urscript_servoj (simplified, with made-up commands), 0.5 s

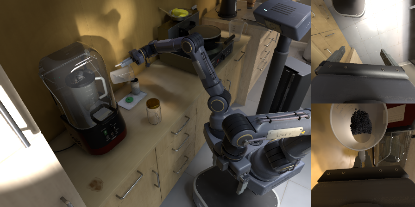R joints 49 16 -25 77 86 72 -109, 433 -649 253, 98 4 -19, -4 100 0, 7. L joints -13 4 4 84 -20 97 16, 383 226 263, 0 0 -100, 0 100 0, 110. Torso joints 397. Base. Camera 732 514 957, -29 -70 -66, -89 44 -8
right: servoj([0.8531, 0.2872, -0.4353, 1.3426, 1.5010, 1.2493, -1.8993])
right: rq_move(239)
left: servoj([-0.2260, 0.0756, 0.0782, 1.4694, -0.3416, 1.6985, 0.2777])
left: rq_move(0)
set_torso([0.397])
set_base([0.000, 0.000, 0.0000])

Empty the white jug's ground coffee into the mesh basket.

right: servoj([0.9107, 0.2955, -0.4179, 1.3987, 1.6244, 1.3282, -2.0033])
right: rq_move(255)
set_base([0.000, 0.000, 0.0004])
